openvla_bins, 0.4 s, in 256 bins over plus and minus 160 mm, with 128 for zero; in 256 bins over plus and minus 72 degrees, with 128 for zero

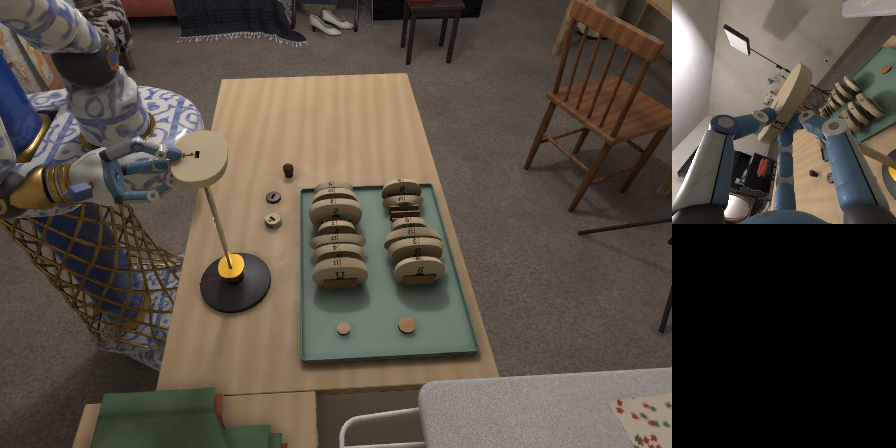R -251 -93 698, 97 -20 14, 2 65 76, 9, tips 0 -19 146, 8 6 143, -7 6 143. Base. Camera 803, 0 -66 -75

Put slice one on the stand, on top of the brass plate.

128 133 133 128 128 128 0 128 128 128 128 128 128 128 128 128 128 128 128
